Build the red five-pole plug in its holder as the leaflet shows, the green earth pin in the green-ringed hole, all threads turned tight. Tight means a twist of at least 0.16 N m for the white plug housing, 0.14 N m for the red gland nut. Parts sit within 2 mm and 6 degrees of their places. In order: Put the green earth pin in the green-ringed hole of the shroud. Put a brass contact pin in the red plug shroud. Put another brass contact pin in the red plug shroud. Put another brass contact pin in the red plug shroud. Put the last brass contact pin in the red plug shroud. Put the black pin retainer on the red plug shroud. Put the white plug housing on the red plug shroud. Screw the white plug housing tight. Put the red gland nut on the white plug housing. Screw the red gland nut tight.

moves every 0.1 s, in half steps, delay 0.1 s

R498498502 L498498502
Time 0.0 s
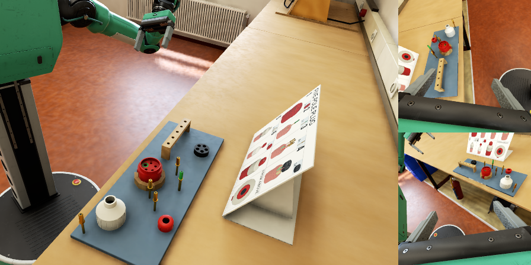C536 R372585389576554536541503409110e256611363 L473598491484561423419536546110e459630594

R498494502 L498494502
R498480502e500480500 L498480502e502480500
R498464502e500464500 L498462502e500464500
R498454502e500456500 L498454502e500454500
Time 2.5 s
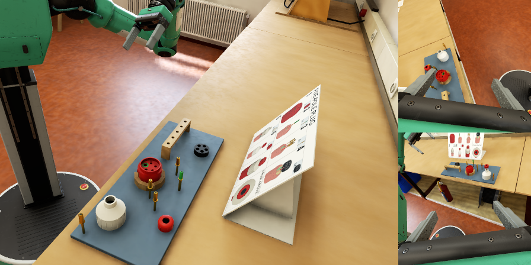C536 R343573386583554515516503401110e224598391 L467585457464561430434536566110e481618561

hold
L500502496500496500500
L505506490502492500494
L511514481504484500500
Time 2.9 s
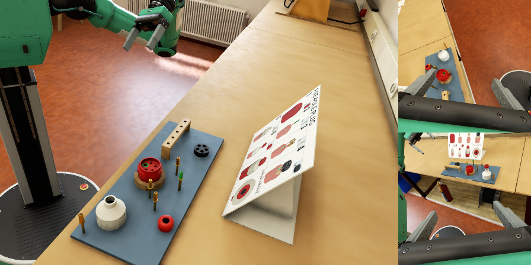C536 R343573386583554515516503401110e224598391 L468586457465562429432536564109e481618561

L518520471506478500494
L521524463508472503500
L523528458508466503494
L525530458508464503500
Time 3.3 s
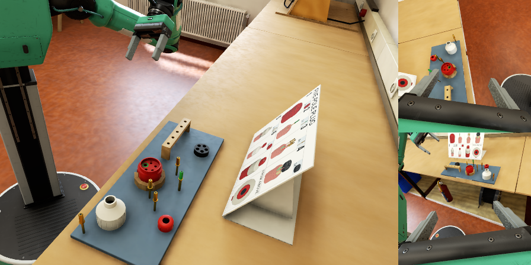C536 R343573386583554515516503401110e224598391 L472591449478565428421531552091e483613562

L527530458508466503494
L527532456508466505500
L525530460508466505494
L518520471504474502500e523458488
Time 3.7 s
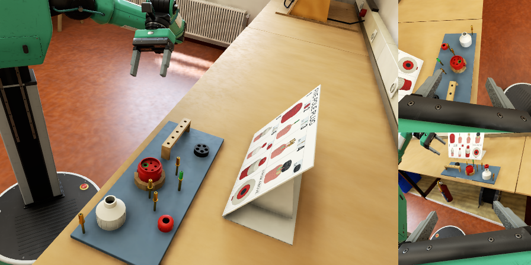C536 R343573386583554515516503401110e224598391 L478598439495570428409526532079e488603562

L511510483502484502500e513492483
L514508495502488502500e497564462
L512510495502488500500e480638418
L503508486502490502500e476644390
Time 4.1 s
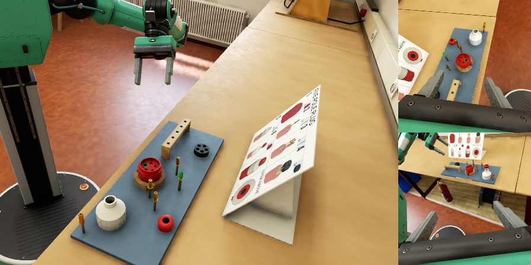C536 R343573386583554515516503401110e224598391 L482602436503571430405524520080e491604557

L501506482502492502500e479600402
L507510480502488500493e474580410
L516518475504478502500e457594381
L523526466506470506494e440596355
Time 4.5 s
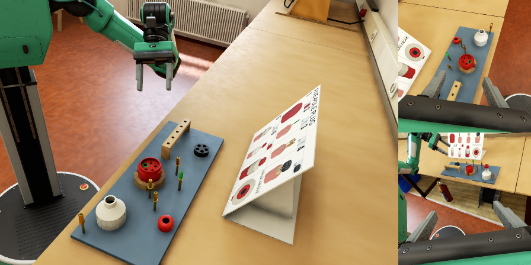C536 R343573386583554515516503401110e224598391 L484605430510573432403521509073e482635527

L525530458507466509500e436578361
L525532458508466507494e437556379
L525532460506466506500e439542397
L527532462503464508494e439532407
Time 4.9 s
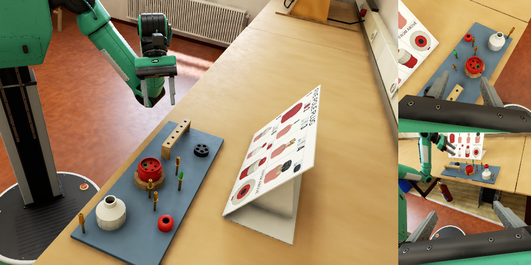C536 R343573386583554515516504401110e224598391 L489612420521577440402516486060e468649500

L527532462503464508500e438524413
L525532460503466508494e438518419
L525532460503466508500e437512423
L527532460503464508493e435506423
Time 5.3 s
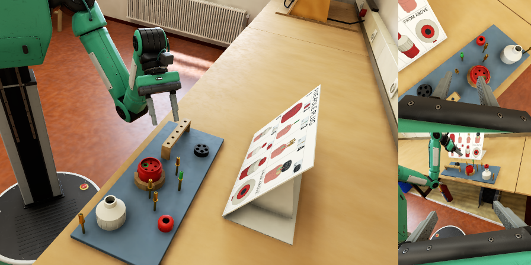C536 R343573386583554515516503401110e224598391 L495620411530581449408510461048e454654482

L529532462501464508500e431502423
L529532462501466508494e429496423
L527534462501466510500e427488423
L527532462499466510496e425480422
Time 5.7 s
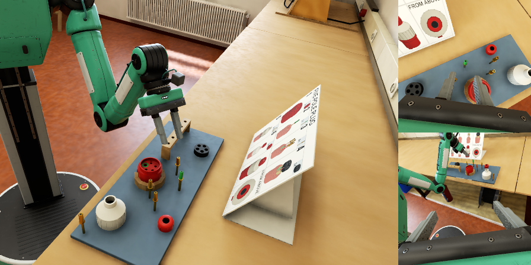C536 R343573386583554515516503401110e224598391 L500626402535584458419505441035e443653468

L524530468500470506500e431476429
L520524475500476504500e442476442
L515516485500482504500e459480459
L511510493500490502500e476486474
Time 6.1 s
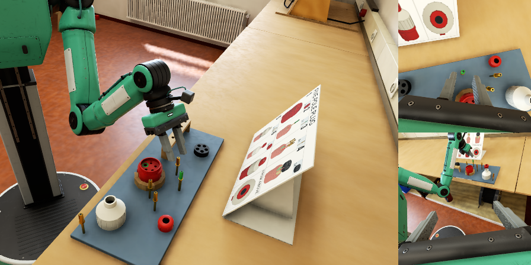C536 R343573386583554515516504401110e224598391 L503632394538586465432500426031e428649453

L506506500500496500500e489494489
L504502504
hold
hold
hold
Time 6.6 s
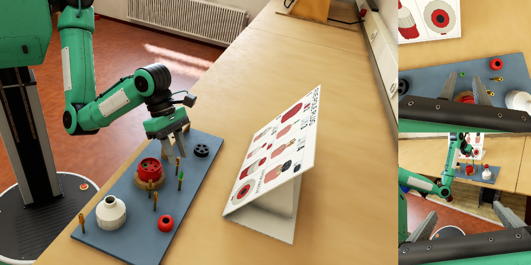C536 R343573386583554515516504401110e224598391 L504633394539586467435500424031e424647450

hold
L502498504
L502498506
hold
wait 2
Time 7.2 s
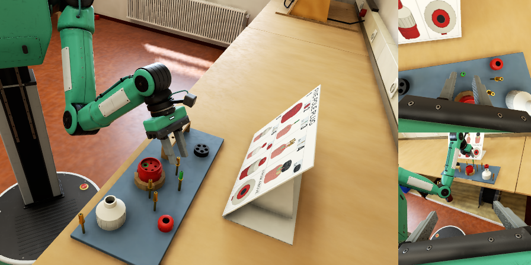C536 R343573386583554515516504401110e224598391 L504633394539586467435500424031e424647450

L502498502
L504494502500502496500
L508490503503504492500
L514484503505508486500
L518478501507512480500
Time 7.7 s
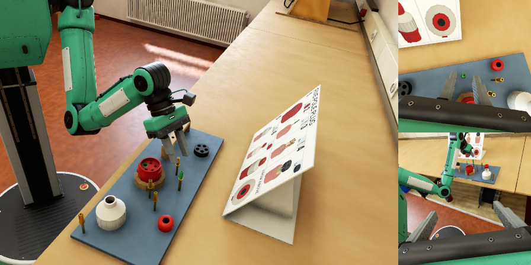C536 R343573386583554515516504401110e224598391 L505631394542585467433504426031e425647450

L522472500508514475500e516502507
L524464498510518469500e516500507
L524456496515522465500e523502512
L526452496519524459500e531504516
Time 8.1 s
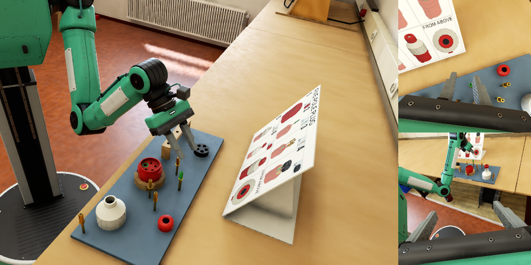C536 R343573386583554515516504401110e224598391 L511623393557576468427529438031e430648453

L527446494523526454500e533504518
L523440492526528448500e534504523
L519434487530530444500e538504525
L513430485536530440500e542502527
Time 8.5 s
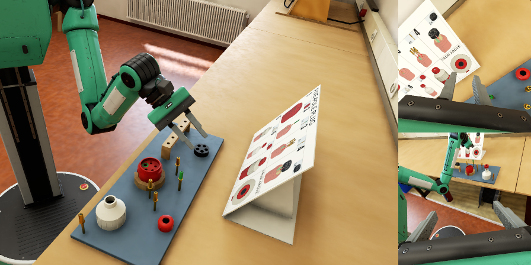C536 R343573386583554515516504401110e224598391 L516611390576556467435567464031e438649458

L505424480541532435500e546502531
L498422478545532429500e549502538
L492420475552530424500e555498542
L484420471556528416500e563492545
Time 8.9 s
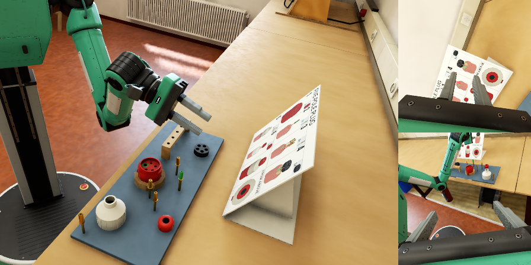C536 R343573386583554515516504401110e224598391 L516596385588529462470595501031e446649463

L476420468561524410500e570488551
L472424470561520408500e576480556
L472432472559516408500e580472560
L476444476555512410500e582466562
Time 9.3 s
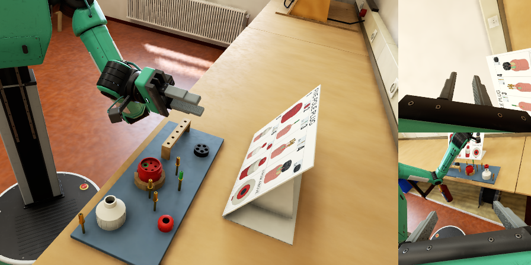C536 R343573386583554515516504401110e224598391 L510577377584483448546574549031e466644478

L480456478553510412500e580458564
L479468480553508412500e579448568
L477482482550506413500e575442568
L471496480551506409500e573434567
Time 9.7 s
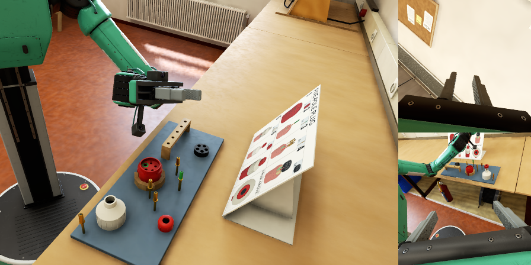C536 R343573386583554515516504401110e224598391 L505571372563460433576515563031e479637489

L462514473553512406500e570422563
L445532462555522404500e566410551
L429550453552532414500e558404528
L425558452545536431500e546410505
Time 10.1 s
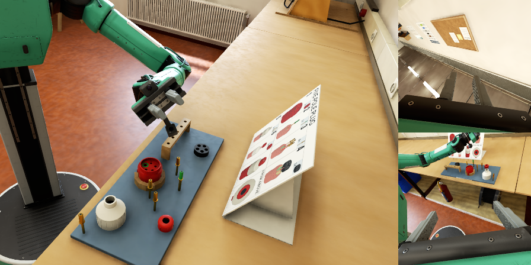C536 R343573386583554515516503401110e224598391 L495576364522461410566438543031e494620502

L431558459540536449500e535420490
L440558470537536459500e527426484
L453558485537534463500
L468562498537528463500
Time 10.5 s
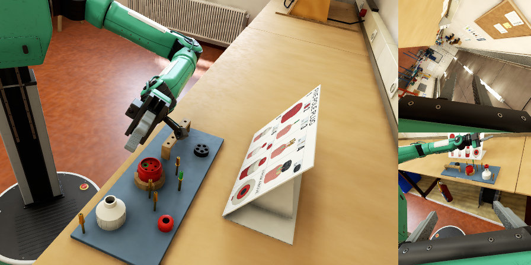C536 R343573386583554515516504401110e224598391 L480593356482493402538408499031e504599502

L479560509535526458500e517430489
L489556517531524454500e515430493
L500550528526524448500e510436495
L506546534522524441500e508440501
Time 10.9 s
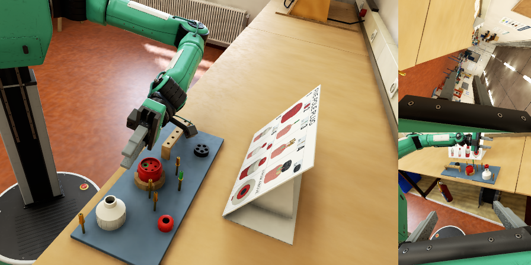C536 R343573386583554515516503401110e224598391 L478605358469522407507403475031e506587501

L511540539518524439500e506442500
L517536543517526437500e504448502
L523532546515528437500e504450506
Re500496498 L529528548512528439500e501452508
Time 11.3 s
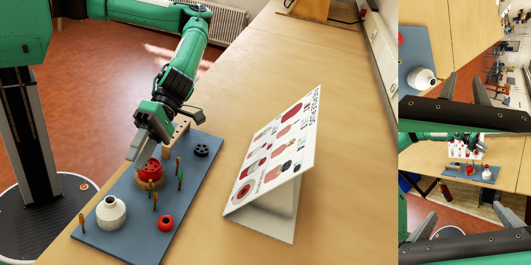C536 R343573386583554515516503401110e224598391 L482615368470552420451420466031e508571504

L535524549512526441500e499456508
L539520547514526445500e499458510
L541516547514524451500e499466512
L541512547513522455500e499468514
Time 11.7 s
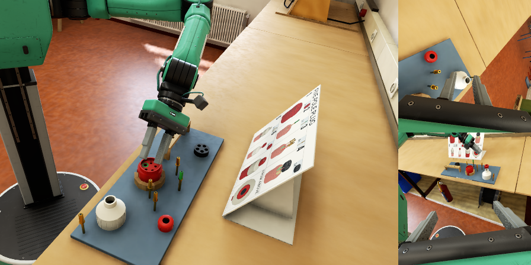C536 R343573386583554515516504401110e224598391 L489619377479569431420447472031e508564506

L541512545513520459500e497470510
L539508541513518463500e497472512
L537506539512516469500e497478510
L534504535512514473500e497478508
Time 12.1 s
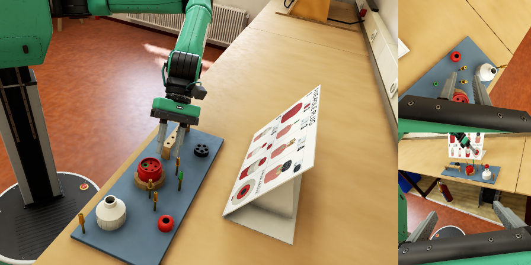C536 R343573386583554515516504401110e224598391 L498622387492580440405477481031e508558510

L530502532510514477500e497484508
L524500528509510481500e498486506
L520500524507508484500e498488502
L515500517505506488500
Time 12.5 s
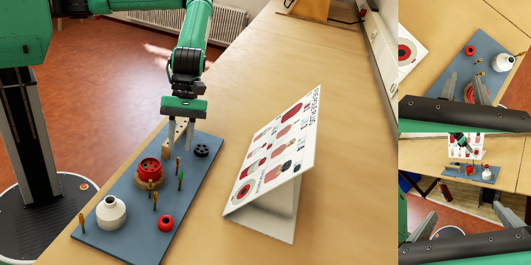C536 R343573386583554515516503401110e224598391 L505622393501585447401494489031e507554513

L509500513505504492500
L503498508502502494500
hold
L500498502500500500500
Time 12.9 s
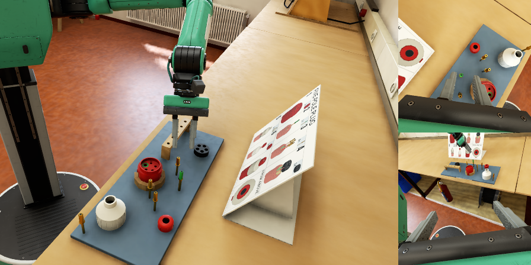C536 R343573386583554515516504401110e224598391 L507623395504586449400500492031e507553514

hold
hold
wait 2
L496496502
L496496500
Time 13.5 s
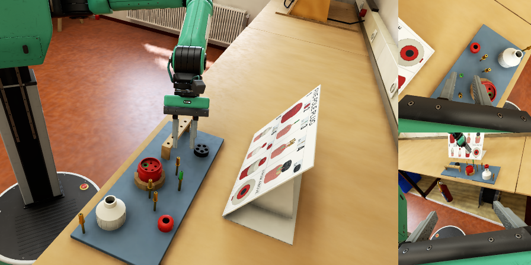C536 R343573386583554515516503401110e224598391 L507623395504586449400500492031e507553514

hold
L498498502
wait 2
L500502502
L500510502
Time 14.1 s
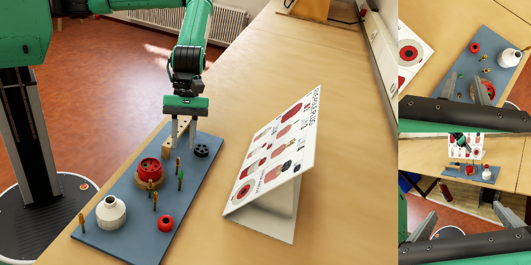C536 R343573386583554515516503401110e224598391 L507622395504586449400500492031e507553514

L498522502
L498532502
L500538502
L500538502
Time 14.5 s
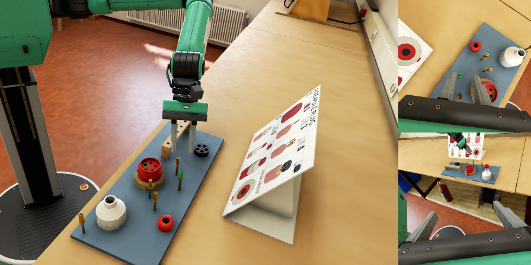C536 R343573386583554515516504401110e224598391 L507629395504586449400500492031e507555512

L500532504
L498522504e502518496
L498512504e502518496
L500502502
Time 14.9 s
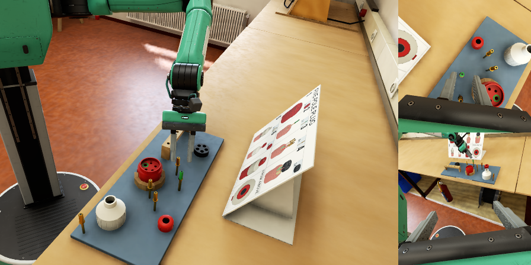C536 R343573386583554515516503401110e224598391 L507635395504586449400500492031e508558512

hold
hold
L498498502500500500497
L500504500
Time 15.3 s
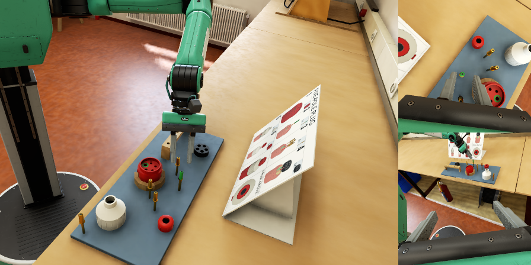C536 R343573386583554515516504401110e224598391 L507635395504586449400500492028e508558512

L502510498500500500497
L503518492
L503524488
L503526488
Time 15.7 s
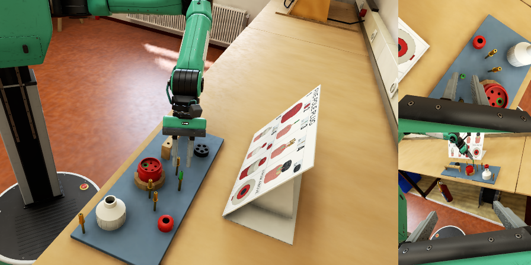C536 R343573386583554515516503401110e224598391 L507639394504586449400500492025e508559510

L503522490
L500516494
L500508496
hold
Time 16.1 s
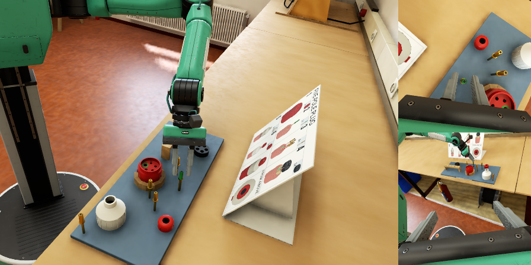C536 R343573386583554515516503401110e224598391 L508644391504586449400500492025e508561506

L498500502
L498498502500498500474
hold
hold
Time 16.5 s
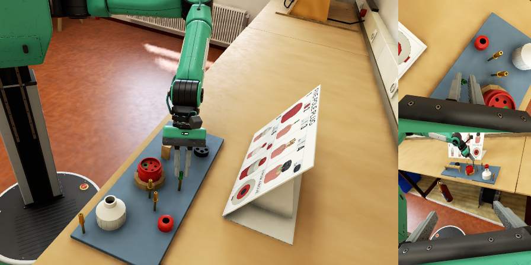C536 R343573386583554515516503401110e224598391 L508644391504586449400500491009e508561506

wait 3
L500492502
L498482504500502498500
L489464507
L481450511
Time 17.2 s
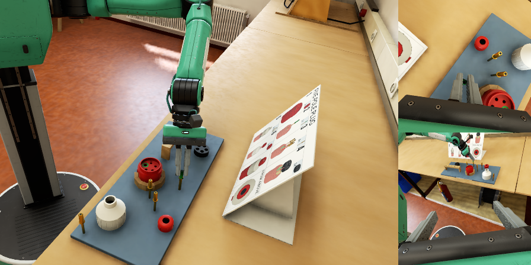C536 R343573386583554515516504401110e224598391 L508641391505586450400501492008e508560507

L465442515e499480520
L448444522e498476524
L432456531500498502500e498482524
L421470536e498490522
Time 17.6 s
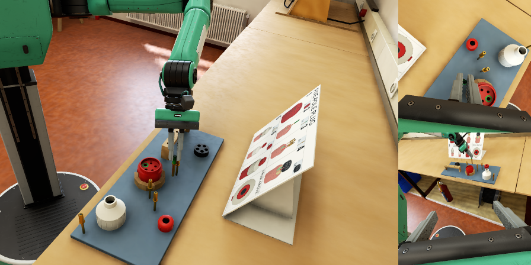C536 R343573386583554515516504401110e224598391 L501631394505586449400501492008e508557511

L421486534e499494514
L430496529500500500500e500494506
L448500522
L467498516
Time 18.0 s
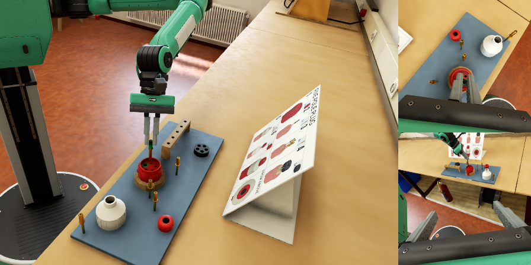C536 R343573386583554515516503401110e224598391 L484627401505586449400500491008e507555515

L485498509
hold
L500498502500498500500
hold
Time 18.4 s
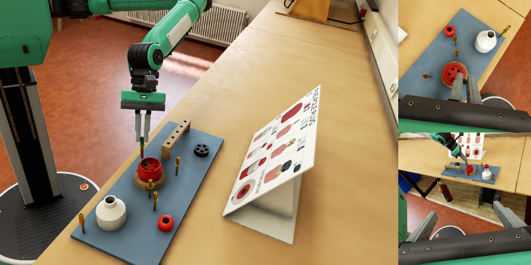C536 R343573386583554515516503401110e224598391 L480627403505586449400500491008e507555516

hold
L504500496
L511502493
L513504491
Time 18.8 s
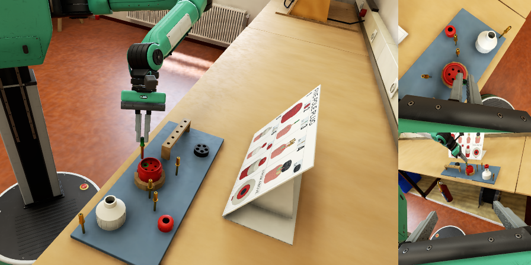C536 R343573386583554515516503401110e224598391 L481627402505586449400500490008e507555515

L513506491
L506508494
L500508500
L498510502
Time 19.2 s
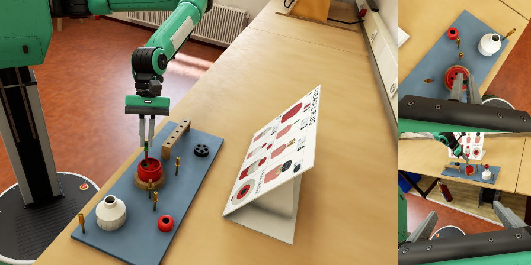C536 R343573386583554515516504401110e224598391 L483629400505586449400500490008e507555513

L500512504
L500510502
L500506502
L500504502
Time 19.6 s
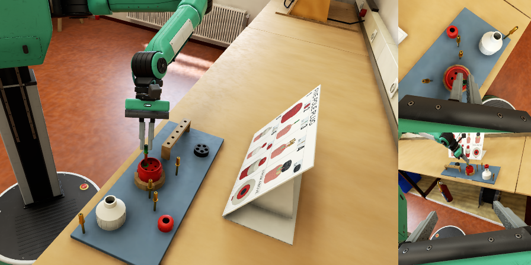C536 R343573386583554515516503401110e224598391 L483631400505586449400500490008e507556513

hold
hold
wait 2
L500502502
L500510502
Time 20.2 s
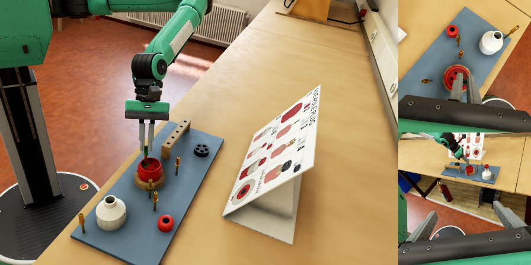C536 R343573386583554515516504401110e224598391 L483632400505586449400500490008e507557513

L500520502
L500526502
L500530502e501504488
L500530502
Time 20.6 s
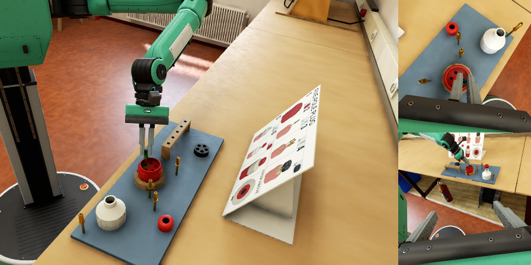C536 R343573386583554515516503401110e224598391 L483637400505586449400500490008e508558511

L500522502
L498514502500502500510
L498504502500502500505
hold
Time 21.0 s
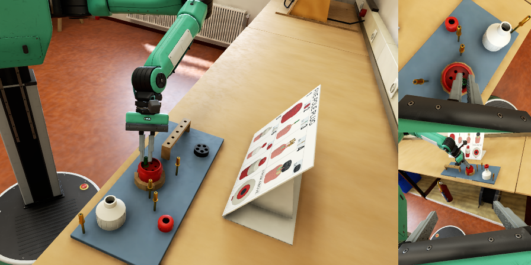C536 R343573386583554515516503401110e224598391 L483642400505586449400500491019e508560510

L500494502
L500488502
L500482496500498500500
L503480488500496500508
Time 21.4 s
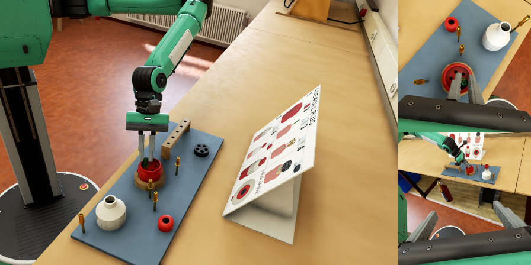C536 R343573386583554515516503401110e224598391 L483641400505586449400500491013e508559510

L508478475500494500500
L513478463500492500509
L515484457500492500500
L513490457500490500503e493488451
